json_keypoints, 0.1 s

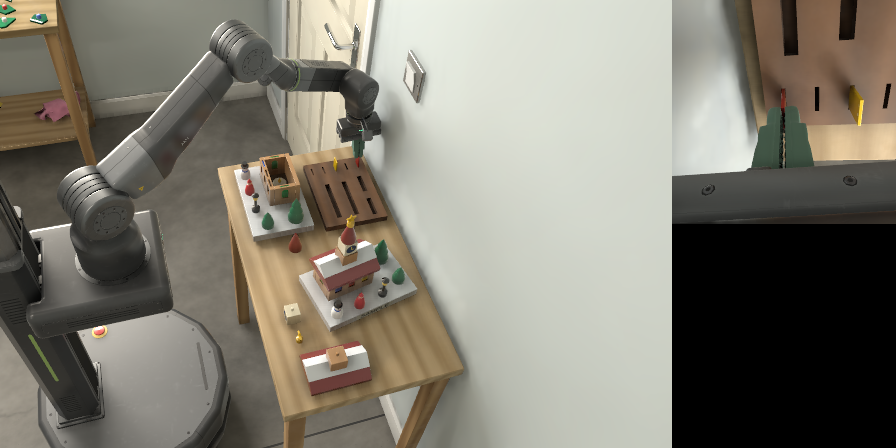R 727 216 67, 8 0 -100, -100 0 -8, 2. Base. Camera 210 -938 1273, 24 59 -77, 95 -30 7
{"arm": {"points": [717.7, 216.6, 186.4, 738.1, 216.5, 67.7, 716.2, 216.4, 66.0]}, "base": [0.0, 0.0, 0.000]}

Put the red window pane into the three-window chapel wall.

{"arm": {"points": [710.0, 216.9, 214.4, 730.9, 216.7, 95.6, 707.5, 216.6, 93.8]}}
